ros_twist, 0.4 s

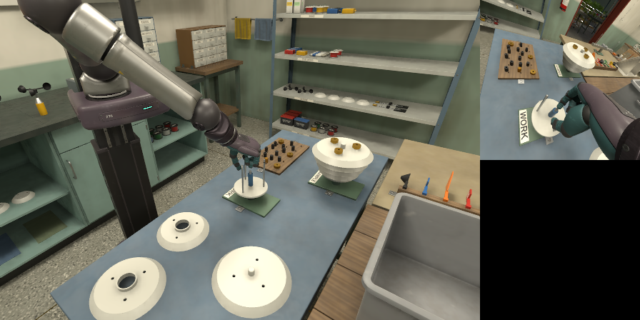R 454 259 138, -17 7 -98, 35 94 0, 11, tips 16 28 124, 15 65 125, 6 43 74, -10 40 66, -22 39 59. Base. Camera 1017 -152 577, -70 49 -51, 59 81 -3

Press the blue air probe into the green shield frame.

twist: {linear: {x: 0.001, y: -0.001, z: -0.030}, angular: {x: 0.00, y: 0.00, z: 0.00}}
gripper: {position: 0.011}
thumb: {thumb_x: 0.000, thumb_y: 0.000, thumb_z: 0.000}
index: {index_x: 0.000, index_y: 0.000, index_z: 0.000}
middle: {middle_x: 0.000, middle_y: 0.000, middle_z: 0.000}
ring: {ring_x: 0.000, ring_y: 0.000, ring_z: 0.000}
little: {little_x: 0.000, little_y: 0.000, little_z: 0.000}
cmd_vel: {linear: {x: 0.000, y: 0.000}, angular: {z: 0.000}}
